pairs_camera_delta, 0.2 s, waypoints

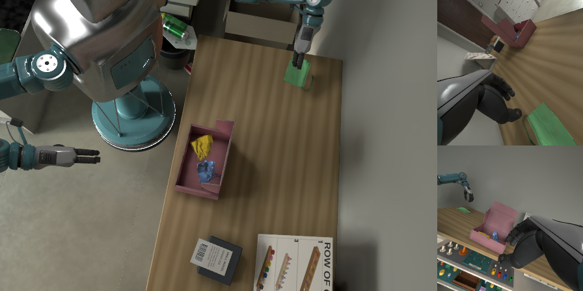R -368 23 894, 38 1 93, 92 12 -37, 32, tips 15 23 125, 21 70 125, 4 70 126. L 294 -316 1156, 11 38 92, 33 -89 33, 31, tips 15 -23 124, 21 -70 125, 4 -70 125. Base. Camera 1919, 8 -30 -95

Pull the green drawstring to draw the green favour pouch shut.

R: position x=-2 y=+7 z=+20 rotation rx=+0.0 ry=+0.0 rz=+0.0 grip=+1 thumb thumb_x=+0 thumb_y=+0 thumb_z=+0 index index_x=+0 index_y=+0 index_z=+0 middle middle_x=+0 middle_y=+0 middle_z=+0 | L: position x=-3 y=+7 z=+20 rotation rx=+0.0 ry=+0.0 rz=+0.1 thumb thumb_x=+0 thumb_y=-1 thumb_z=+0 index index_x=+0 index_y=+0 index_z=+0 | base forward=+0 left=+0 turn_left=+0.0
